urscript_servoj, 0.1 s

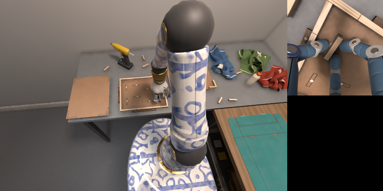R joints -15 26 -10 130 1 31 -85, 376 17 15, -10 -8 -99, -1 100 -7, 21, tips 0 -21 145, 14 8 144, -15 9 144. Torso joints 516. Base. Head -6 60. Camera 6 145 703, 49 -5 -87, -10 -100 0
servoj([-0.2548, 0.4496, -0.1697, 2.2743, 0.0177, 0.5345, -1.4904])
rq_move(218)
set_thumb([0.000, -0.021, 0.145])
set_index([0.014, 0.008, 0.144])
set_middle([-0.015, 0.009, 0.144])
set_torso([0.516])
set_base([0.000, 0.000, 0.0000])
set_head([-0.0994, 1.0519])

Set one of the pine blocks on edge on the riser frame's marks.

servoj([-0.2505, 0.4557, -0.1673, 2.2668, 0.0189, 0.5445, -1.4937])
rq_move(226)
set_thumb([0.000, -0.020, 0.145])
set_index([0.012, 0.007, 0.143])
set_middle([-0.014, 0.008, 0.144])
